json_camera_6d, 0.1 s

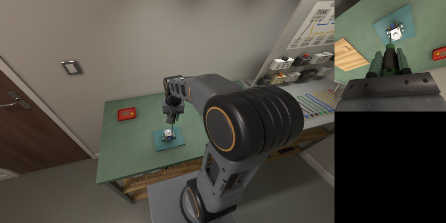R 27 26 635, 0 68 73, -100 1 -1, 31. Base. Head -15 47. Camera 715, 0 -68 -73
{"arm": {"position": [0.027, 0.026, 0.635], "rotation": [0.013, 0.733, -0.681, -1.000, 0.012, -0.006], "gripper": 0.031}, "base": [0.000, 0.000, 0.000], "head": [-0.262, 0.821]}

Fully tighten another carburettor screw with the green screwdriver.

{"arm": {"position": [0.026, 0.028, 0.638], "rotation": [-0.093, 0.729, -0.679, -0.996, -0.065, 0.066], "gripper": 0.024}, "base": [0.000, 0.000, 0.000], "head": [-0.262, 0.821]}
